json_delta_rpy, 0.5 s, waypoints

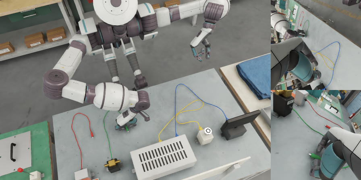R 681 -145 8, 5 0 -100, -5 -100 0, 12, tips 24 35 133, 26 81 135, 9 54 93. L 531 393 263, 58 20 -79, 3 97 26, 6, tips 21 -39 153, 23 -77 155, 8 -54 93. Camera 1209 -164 1214, -53 11 -84, 31 95 -8

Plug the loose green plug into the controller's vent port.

{"right": {"position": {"x": 0.0, "y": -0.2, "z": -12.9}, "rotation": {"roll": 0.0, "pitch": 0.0, "yaw": 0.8}, "thumb": {"thumb_x": -0.2, "thumb_y": 0.4, "thumb_z": 0.2}, "index": {"index_x": -0.2, "index_y": 0.1, "index_z": -0.8}, "middle": {"middle_x": 0.0, "middle_y": 0.0, "middle_z": -0.6}}, "left": {"rotation": {"roll": 0.2, "pitch": 0.1, "yaw": 0.1}, "thumb": {"thumb_x": -0.1, "thumb_y": -0.5, "thumb_z": 0.1}, "index": {"index_x": -0.2, "index_y": -0.8, "index_z": -0.5}, "middle": {"middle_x": -0.2, "middle_y": -0.7, "middle_z": -0.1}}}
